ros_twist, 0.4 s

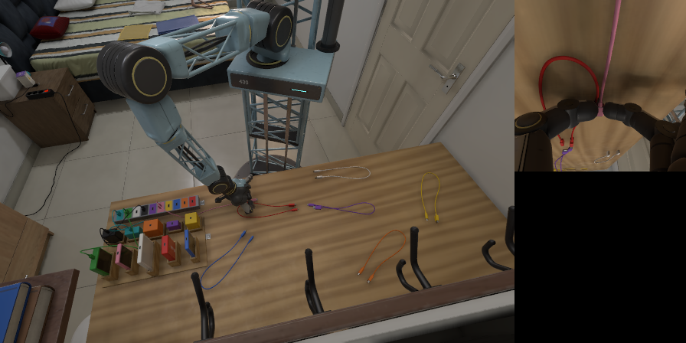R 399 14 17, -29 32 -90, -86 -51 9, 5, tips 0 -15 158, 30 117 163, 0 14 160, -30 116 164. Camera 904 253 1016, -54 -21 -81, -31 95 -4

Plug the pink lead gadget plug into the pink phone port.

twist: {linear: {x: 0.005, y: -0.011, z: 0.041}, angular: {x: 0.00, y: 0.00, z: 0.00}}
gripper: {position: 0.000}
thumb: {thumb_x: 0.000, thumb_y: 0.006, thumb_z: -0.003}
index: {index_x: 0.000, index_y: -0.015, index_z: 0.011}
middle: {middle_x: 0.000, middle_y: -0.008, middle_z: -0.004}
ring: {ring_x: 0.000, ring_y: -0.008, ring_z: 0.007}
